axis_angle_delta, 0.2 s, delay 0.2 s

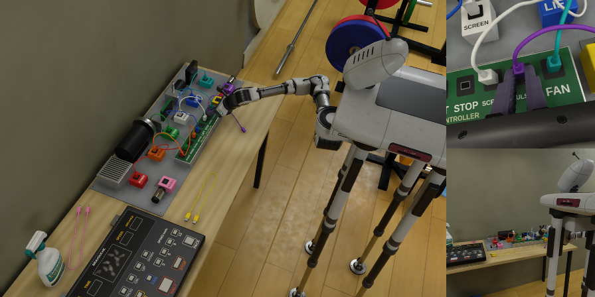R 817 -132 910, 70 0 -71, 1 -100 0, 13. Base. Camera 209 1309 2415, 23 -62 -75, -92 -39 4

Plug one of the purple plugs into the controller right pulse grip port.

position: 0.0 0.0 0.1; rotation: 0.02 -0.99 0.16 0.1; gripper: 2.8
base: 0.0 0.0 0.0
